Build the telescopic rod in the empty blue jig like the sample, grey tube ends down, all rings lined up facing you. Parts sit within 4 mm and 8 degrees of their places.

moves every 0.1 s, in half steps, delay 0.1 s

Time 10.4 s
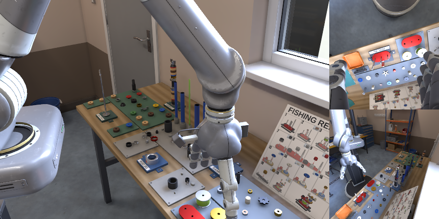C528 R526622387500600500481500598152t500408676i530590678m500590678r470590678e459480396

hold
Ri500503499r500503499
Ri500513494r500513494
Ri500520490r500520490
Ri500527483r500527483
Ri500521485r500521485
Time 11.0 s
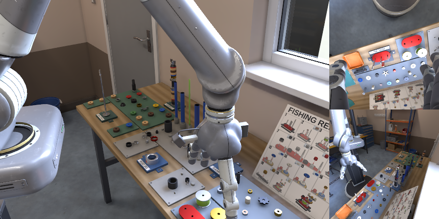C528 R526622387500600500481500598152t500407676i530611668m500590678r470611668e459480396

Ri500513490r500513490
Ri500507494r500507494
hold
Rt500501500m500499500
R499484498500504500500t500509500m500491500
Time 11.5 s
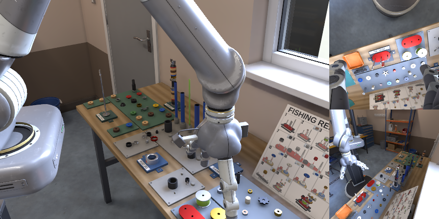C528 R526622387500600500481500598152t500407676i530624657m500590678r470624657e459480396

R497462499500510500500t500512500m500488500
R489434492500518500500t500511499m500489499
R477412480500528500500t500509499m500490499
R460416466500534500500t500507500m500489500
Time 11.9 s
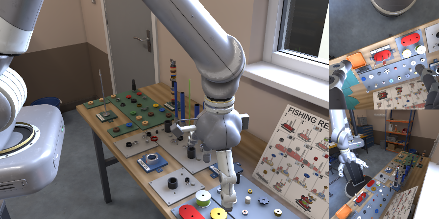C528 R524611385500600500492500600133t500420676i530625657m500576678r470625657e448475395

R445440453501532502500t500507500m500495500
R447462454501526502500t500507500m500495500
R461478465499516503500t500499500m500498500
R476490482499508503500t500506502i500496503m500480501r500496503
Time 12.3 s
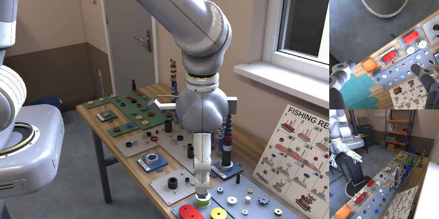C528 R513599376501600501514499599117t500428676i530625657m500568678r470625657e435470392

R490496494t500501499i500500501m500499500r500500501
Rt500504499i500501499r500501499
hold
hold
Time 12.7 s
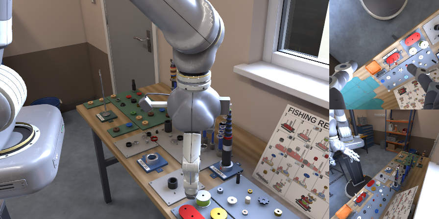C528 R511598374500600500516500599110t500430676i530624658m500563679r470624658e434469391

B500500502
B500500506
B500500513
R500500500 B500500519
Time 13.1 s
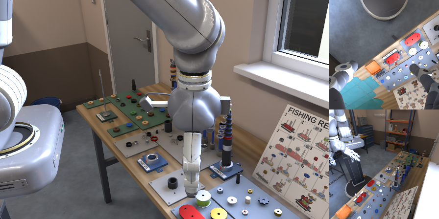C528 R511598375500600500515500599112t500431676i530624657m500566678r470624657e434469392

B500500525
B500500531
R501500502 B500500537
B500500543
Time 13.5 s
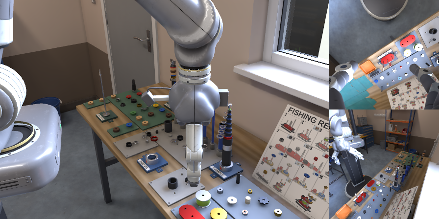C528 R512598386500600500507500600112t500431676i530624657m500566678r470624657e434469396

B500500548
B500500553
B500500557
B500500562
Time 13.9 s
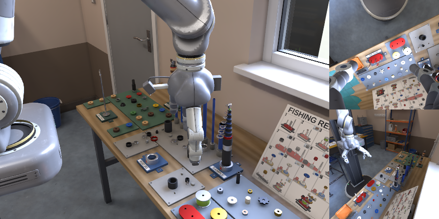C528 R511598402500600500493500600112t500431676i530624657m500566678r470624657e432469401

R498500501 B500500566
B500500570
B500500572
B500500575
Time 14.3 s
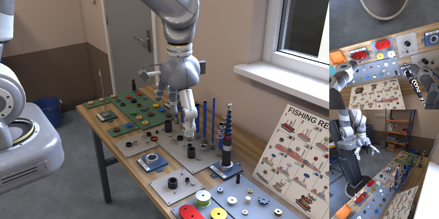C528 R506598425500600500474500596112t500431676i530624657m500566678r470624657e429469409

B500500578
B500500580
B500500582
R500500500 B500500583
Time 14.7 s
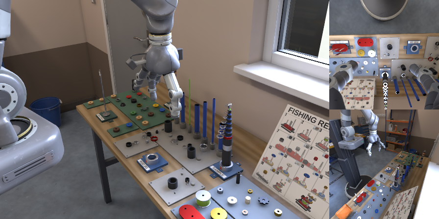C528 R494598451500600500451500587112t500431676i530624657m500566678r470624657e423469417

B500500583
B500500583
B500500583
B500500583
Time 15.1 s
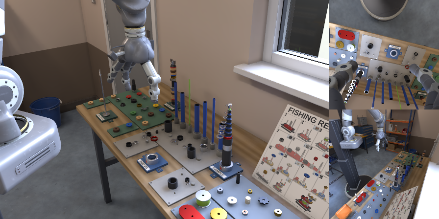C528 R474598475500600500431500572112t500431676i530624657m500566678r470624657e415469423

B500500581
B500500579
B500500577
B500500574
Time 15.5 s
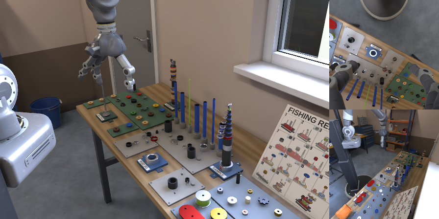C528 R447598494500600500413500550112t500431676i530624657m500566678r470624657e403469428

B500500571
B500500567
B500500564
B500500559
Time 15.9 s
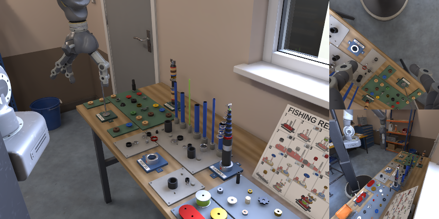C528 R423598503500600500405500530112t500431676i530624657m500566678r470624657e394469430

B500500555
B500500550
B500500544
R502500499 B500500539
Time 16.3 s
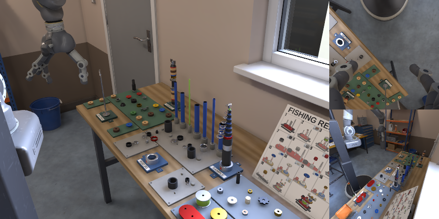C528 R403598507500600500401500514112t500431676i530624657m500566678r470624657e388469429

B500500533
B500500528
B500500522
B500500516
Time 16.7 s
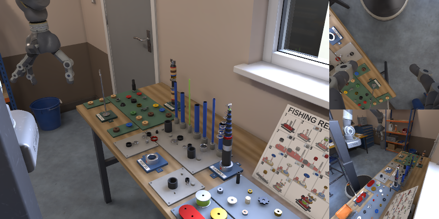C528 R392598507500600500400500504112t500431676i530624657m500566678r470624657e384469429

R503500501 B500500509
B501500503
B509500500
B522500499
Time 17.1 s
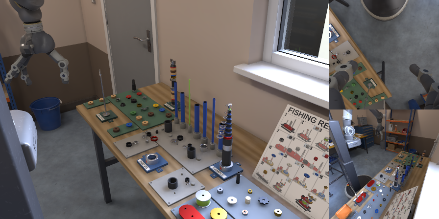C528 R389598507500600500400500502112t500431676i530624657m500566678r470624657e383469430

B535500498
B546500498
B554500498
B558500498
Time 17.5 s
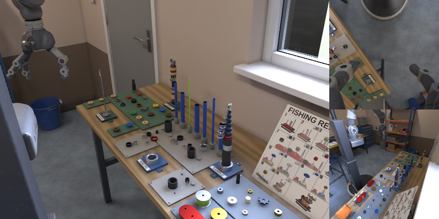C528 R384598524500600500400500502112t500431676i530624657m500566678r470624657e377469448

B558500498
B554500499
B546500499
B535500499
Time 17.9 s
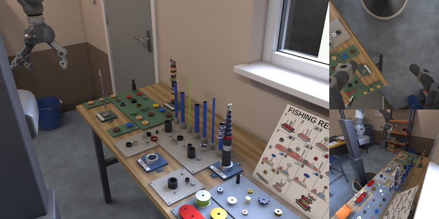C528 R377598548500600499400500502112t500431676i530624657m500566678r470624657e370469471

B522500499
hold
B501500494
B499500486
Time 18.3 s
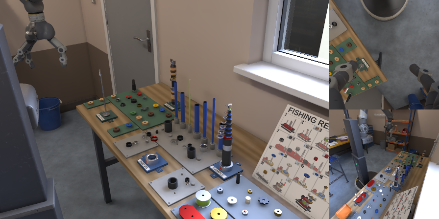C528 R374598555500600499400500503112t500431676i530624657m500566678r470624657e368469476

B500500476
B500500467
B500500458
R504498498 B500500450
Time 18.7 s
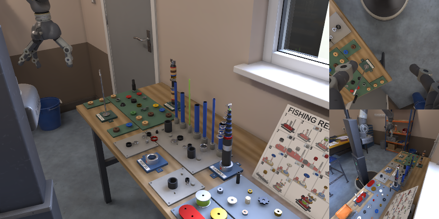C528 R385598555500600500401500511112t500431676i530624657m500566678r470624657e372469477

B500500443
B500500437
B500500432
B500500427
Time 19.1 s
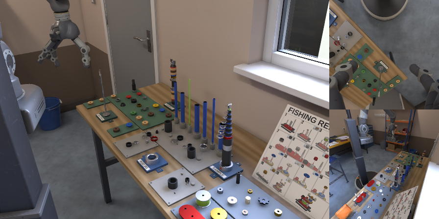C528 R403598552500600500404500526112t500431676i530624657m500566678r470624657e378469477

B500500424
B500500422
B500500421
B500500421
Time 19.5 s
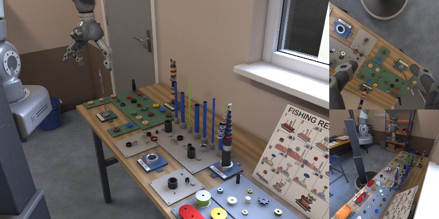C528 R433598541500600500414500551112t500431676i530624657m500566678r470624657e390469475

B500500423
B500500426
B500500429
B500500433
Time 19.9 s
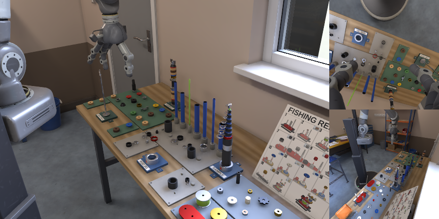C528 R456598525500600500428500570112t500431676i530624657m500566678r470624657e399469471

B500500439
B500500446
B500500453
B500500461
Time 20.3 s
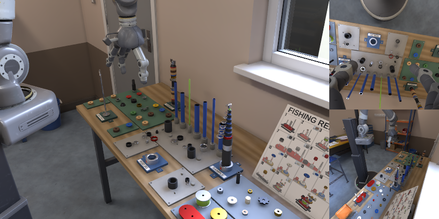C528 R469598510499600500440500580112t500431676i530624657m500566678r470624657e403469467

B500500470
R498500501 B500500480
B500500489
R499500503
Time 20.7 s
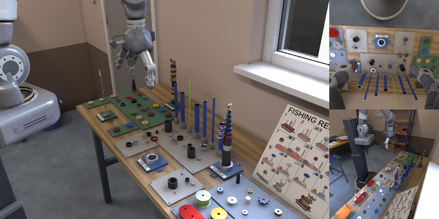C528 R476598501500600500449500586112t500431676i530624657m500566678r470624657e406469465

hold
hold
hold
R519512502t500507500m500492500
